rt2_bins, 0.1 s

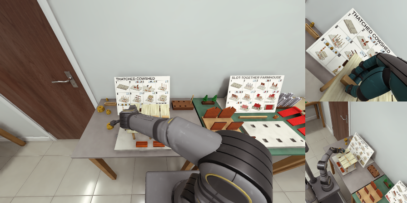R 415 259 192, 23 3 -97, 97 -1 23, 8, tips 13 29 104, 20 49 105, 5 50 105. Base. Camera 22 158 663, 74 -2 -68, -2 -100 0

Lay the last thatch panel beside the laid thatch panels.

0 128 128 127 128 128 128 255 128 128 128 128 128 128 128 128 128 128 128 128
